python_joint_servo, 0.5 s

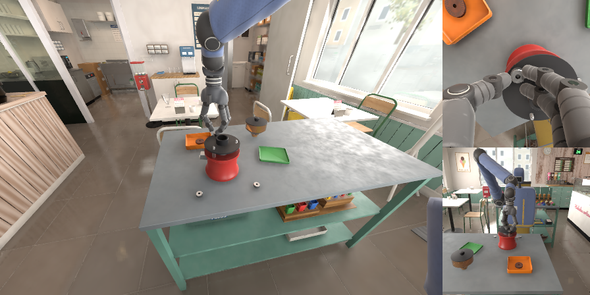R joints 147 13 -138 106 -47 45 -63, 724 -59 1037, 0 0 -100, -52 -86 0, 14, tips 0 -19 176, 15 18 178, -15 17 178. Torso joints 502. Camera 143 -14 1335, 82 -10 -57, -12 -99 0
arm.servo_j([2.559, 0.232, -2.414, 1.843, -0.813, 0.779, -1.100])
arm.gripper.move(0.014)
arm.move_thumb(0.000, -0.019, 0.176)
arm.move_index(0.015, 0.018, 0.178)
arm.move_middle(-0.015, 0.017, 0.178)
torso.move(0.502)

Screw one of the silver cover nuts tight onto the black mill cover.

arm.servo_j([2.633, 0.154, -2.549, 1.862, -0.605, 0.816, -2.018])
arm.move_thumb(0.000, -0.019, 0.177)
arm.move_index(0.015, 0.018, 0.179)
